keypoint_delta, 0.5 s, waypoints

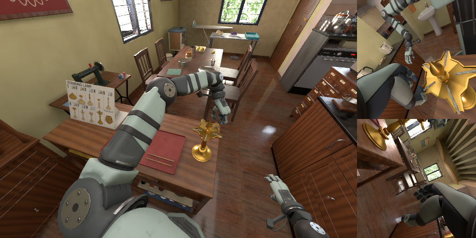R 405 598 148, 24 90 35, 0 -37 93, 52, tips 13 7 104, 18 71 105, 4 71 105, -11 72 102. L 191 435 402, -11 99 -7, -59 -1 81, 8, tips 14 -25 90, 14 -55 92, 5 -36 61, -8 -34 55. Base. Head 33 46. Camera 1548, 0 72 69, 100 0 0

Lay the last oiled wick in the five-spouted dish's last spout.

R499500500501498504501501496t500500500i500500499r500500500 L492480513503502503512501499t500501500i500500500m500500501r500500501 B500500500
